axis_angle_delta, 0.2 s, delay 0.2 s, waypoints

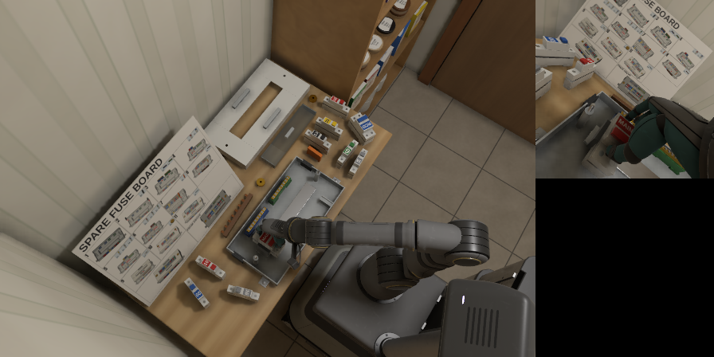R 374 137 66, 0 15 -99, 100 0 1, 26, tips 13 13 104, 13 65 105, 5 37 53. Base. Camera 221 409 1290, 19 -31 -93, -81 -58 3

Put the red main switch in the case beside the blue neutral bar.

position: -0.1 0.0 0.6; rotation: -0.75 0.66 0.02 0.5; gripper: 1.1; thumb: 0.1 1.7 -0.3; index: 0.2 -1.7 -0.4; middle: 0.0 0.0 0.1
base: 0.0 0.0 0.0
